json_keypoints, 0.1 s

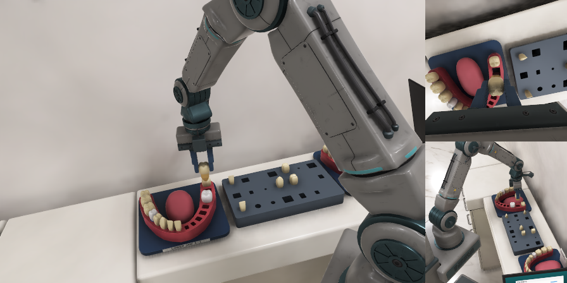R 542 -137 132, 1 0 -100, -79 -61 -1, 28. Base. Camera 78 379 627, 54 -66 -52, -81 -58 -11
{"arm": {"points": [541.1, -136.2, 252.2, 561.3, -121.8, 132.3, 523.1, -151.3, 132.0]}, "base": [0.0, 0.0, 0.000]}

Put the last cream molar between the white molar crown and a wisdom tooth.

{"arm": {"points": [541.2, -136.1, 242.1, 550.4, -130.3, 122.1, 534.1, -142.8, 122.0]}, "base": [0.0, -0.1, 0.000]}
